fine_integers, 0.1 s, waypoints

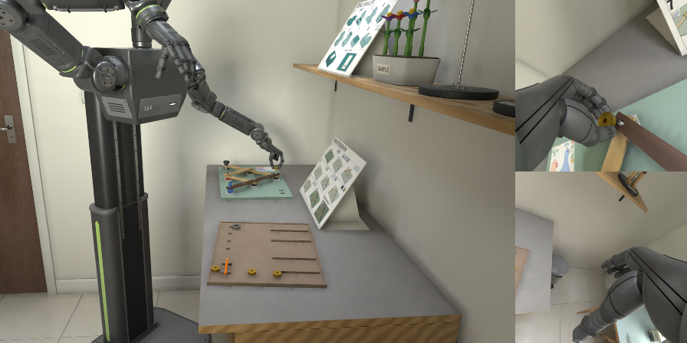R 453 -304 582, 0 0 -100, 100 0 0, 81, tips 13 -10 103, 18 89 104, 3 90 105, -11 90 102, -24 88 86. L 212 696 80, 1 -1 -100, -63 -78 0, 17, tips 13 -25 105, 20 -54 106, 5 -55 105, -8 -36 47, -18 -35 42. Base. Camera 1067 -1019 657, -46 83 -30, 87 50 3
45250,-30431,58202,-22208,-22208,16,8060,1256,-1037,10329,1774,8900,10427,332,8963,10528,-1053,8991,10218,-2366,8785,8576,21154,69621,7991,29578,-10501,219,1689,1307,-2459,10457,2016,-5353,10553,478,-5462,10511,-820,-3551,4688,-1832,-3515,4232,0,0,0

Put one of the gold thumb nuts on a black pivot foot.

45286,-30485,58177,-22207,-22211,8,8060,1252,-1034,10329,1776,8898,10428,330,8961,10528,-1056,8989,10218,-2368,8783,8577,20925,69823,7566,29639,-10421,124,314,1456,-3922,10042,1888,-4562,10328,464,-4783,10272,-801,-3401,4809,-1772,-3444,4284,-29,-67,-4
